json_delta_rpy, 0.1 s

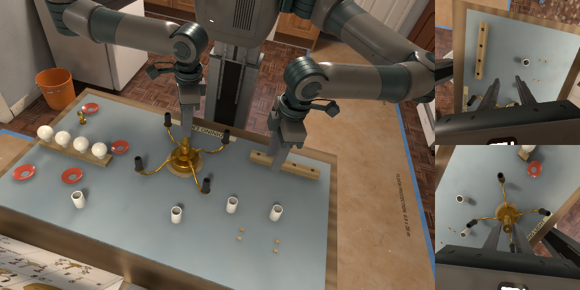R 545 4 170, 0 0 -100, -88 -47 0, 34. L 569 263 170, 0 0 -100, 94 35 0, 44. Base. Camera 1111 212 757, -67 -13 -73, -30 95 10

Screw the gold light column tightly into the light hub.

{"right": {"position": {"x": 0.1, "y": 0.3, "z": 0.0}, "rotation": {"roll": 0.0, "pitch": 0.0, "yaw": 12.0}}}
